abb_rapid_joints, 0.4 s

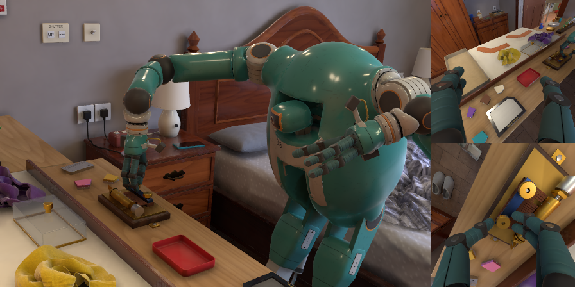R joints 74 65 -62 100 -99 84 -165, 487 -248 63, 0 1 -100, 81 59 1, 30, tips 0 -24 145, 12 23 147, -12 23 146. L joints 12 58 34 134 -97 66 -102, 445 309 306, 76 -50 -41, -61 -78 -17, 126, tips 0 75 145, 12 -74 147, -12 -74 147. Torso joints 454. Base. Camera 1176 919 630, -61 -73 -31, -78 62 7
T_ROB_R: MoveAbsJ [74.2,64.6,-62.4,100.5,-98.7,83.9,-164.6], vmax, fine, tool0;
T_ROB_R: g_MoveTo 30.1;
T_ROB_R: Set_thumb [0.0,-24.2,145.3];
T_ROB_R: Set_index [11.5,22.9,146.7];
T_ROB_R: Set_middle [-11.5,23.0,146.2];
T_ROB_L: MoveAbsJ [11.7,57.7,34.3,133.5,-97.2,66.4,-101.7], vmax, fine, tool0;
T_ROB_L: g_MoveTo 126.1;
T_ROB_L: Set_thumb [0.0,75.1,145.4];
T_ROB_L: Set_index [11.5,-74.1,146.5];
T_ROB_L: Set_middle [-11.5,-74.1,146.5];
Set_torso [453.9];
Set_base [0.0,0.0,0.0];

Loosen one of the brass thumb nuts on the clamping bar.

T_ROB_R: MoveAbsJ [72.9,64.2,-60.2,100.9,-99.5,85.2,-127.0], vmax, fine, tool0;
T_ROB_R: g_MoveTo 30.0;
T_ROB_R: Set_thumb [0.0,-24.2,145.9];
T_ROB_R: Set_index [11.5,23.6,146.7];
T_ROB_R: Set_middle [-11.5,23.1,146.2];
